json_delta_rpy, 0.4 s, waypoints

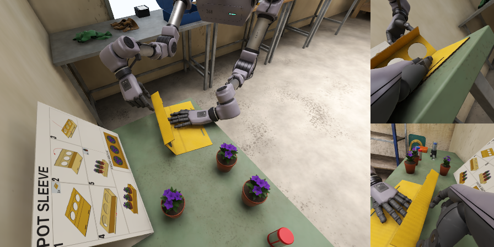R 648 -103 959, -29 30 -91, 77 64 -3, 46, tips 17 4 123, 24 88 125, 5 43 74, -11 40 66, -27 37 59. L 580 46 806, 19 -39 -90, -37 82 -43, 30, tips 55 -104 74, 30 -143 96, 5 -154 102, -20 -144 97, -45 -123 84. Base. Camera 1053 299 1445, -57 -33 -75, -45 89 -4

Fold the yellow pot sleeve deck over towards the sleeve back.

{"right": {"position": {"x": 39.6, "y": -40.3, "z": -35.4}, "rotation": {"roll": -4.4, "pitch": -3.3, "yaw": 0.1}, "grip": 0.47, "thumb": {"thumb_x": -1.1, "thumb_y": 1.6, "thumb_z": 0.0}, "index": {"index_x": 0.0, "index_y": 1.0, "index_z": 0.1}, "middle": {"middle_x": 0.0, "middle_y": 0.0, "middle_z": 0.1}, "ring": {"ring_x": -0.1, "ring_y": 0.0, "ring_z": 0.1}, "little": {"little_x": 0.0, "little_y": 0.0, "little_z": 0.1}}, "left": {"position": {"x": -4.5, "y": 2.5, "z": -12.5}, "rotation": {"roll": 3.0, "pitch": 2.2, "yaw": 0.6}, "grip": 0.15, "thumb": {"thumb_x": 0.7, "thumb_y": -1.1, "thumb_z": 0.5}, "index": {"index_x": -0.5, "index_y": 2.1, "index_z": 1.2}, "middle": {"middle_x": 0.0, "middle_y": 9.0, "middle_z": 8.5}, "ring": {"ring_x": 1.0, "ring_y": 3.0, "ring_z": 4.0}, "little": {"little_x": 0.2, "little_y": -1.2, "little_z": -0.9}}}
